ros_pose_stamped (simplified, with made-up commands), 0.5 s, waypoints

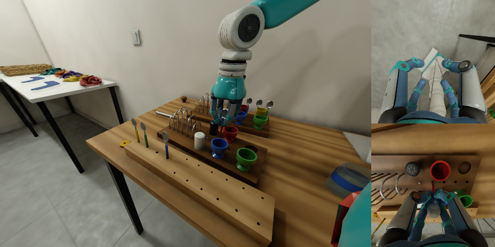R 346 -329 105, 1 0 -100, -87 49 -1, 1, tips 0 -7 123, 8 0 124, 0 8 123, -7 0 123. L 364 316 180, 1 -1 -100, 99 -15 1, 49, tips 0 31 123, 31 0 123, 0 -31 123, -32 0 123. Base. Head -36 30. Camera 150 -53 285, 70 -51 -50, -59 -81 0
right_pose: {position: {x: 0.3459, y: -0.3287, z: 0.1050}, orientation: {x: -0.507, y: 0.862, z: -0.001, w: 0.004}}
right_gripper: {position: 0.0015}
right_thumb: {thumb_x: 0.0000, thumb_y: -0.0073, thumb_z: 0.1229}
right_index: {index_x: 0.0079, index_y: 0.0000, index_z: 0.1238}
right_middle: {middle_x: 0.0000, middle_y: 0.0075, middle_z: 0.1229}
right_ring: {ring_x: -0.0068, ring_y: 0.0000, ring_z: 0.1233}
left_pose: {position: {x: 0.3639, y: 0.3158, z: 0.1799}, orientation: {x: 0.759, y: 0.651, z: -0.001, w: 0.008}}
left_gripper: {position: 0.0494}
left_thumb: {thumb_x: 0.0000, thumb_y: 0.0315, thumb_z: 0.1231}
left_index: {index_x: 0.0314, index_y: 0.0000, index_z: 0.1228}
left_middle: {middle_x: 0.0000, middle_y: -0.0313, middle_z: 0.1229}
left_ring: {ring_x: -0.0316, ring_y: 0.0000, ring_z: 0.1229}
base: {forward: 0.0000, left: 0.0000, turn_left: 0.000}
head: {pan: -0.629, tilt: 0.525}

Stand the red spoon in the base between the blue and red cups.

right_pose: {position: {x: 0.3464, y: -0.3286, z: 0.0998}, orientation: {x: -0.507, y: 0.862, z: -0.002, w: 0.004}}
right_gripper: {position: 0.0000}
right_thumb: {thumb_x: 0.0000, thumb_y: 0.0021, thumb_z: 0.1178}
right_index: {index_x: -0.0091, index_y: -0.0020, index_z: 0.1138}
right_middle: {middle_x: 0.0000, middle_y: -0.0056, middle_z: 0.1149}
right_ring: {ring_x: 0.0092, ring_y: -0.0020, ring_z: 0.1133}
left_pose: {position: {x: 0.3640, y: 0.3159, z: 0.1798}, orientation: {x: 0.759, y: 0.651, z: -0.001, w: 0.008}}
left_gripper: {position: 0.0496}
left_thumb: {thumb_x: 0.0000, thumb_y: 0.0308, thumb_z: 0.1225}
left_index: {index_x: 0.0311, index_y: 0.0000, index_z: 0.1233}
left_middle: {middle_x: 0.0000, middle_y: -0.0308, middle_z: 0.1225}
left_ring: {ring_x: -0.0317, ring_y: 0.0000, ring_z: 0.1228}
base: {forward: -0.0001, left: 0.0000, turn_left: 0.000}
